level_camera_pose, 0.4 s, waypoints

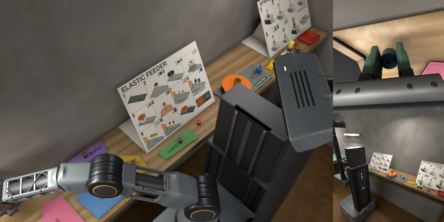R -536 1054 487, -24 94 25, 72 0 69, 27. Base. Camera 1906, 0 75 66, 100 0 0
R366763372476594525572500569027 B500500500

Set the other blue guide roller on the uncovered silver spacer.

R402749375474594522564500577000
